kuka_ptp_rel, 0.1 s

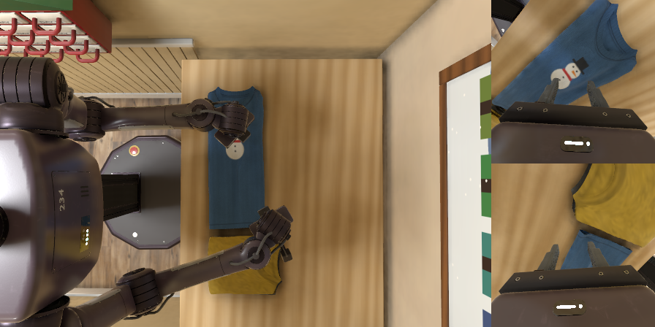R joints 18 -4 -16 71 -37 -91 -65, 496 -63 885, -2 -4 -100, -87 -48 4, 56. L joints -9 -3 1 102 -11 -94 -34, 404 195 890, -2 -4 -100, 68 73 -4, 56. Torso joints 900. Base. Camera 457 70 2092, -2 3 -100, 100 -2 -2

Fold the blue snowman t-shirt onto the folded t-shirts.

R: PTP_REL {A1 -0.36, A2 -0.07, A3 0.41, A4 0.58, A5 -0.78, A6 0.28, A7 -0.64}
L: PTP_REL {A1 -1.77, A2 0.25, A3 -1.04, A4 1.49, A5 1.10, A6 0.95, A7 2.12}
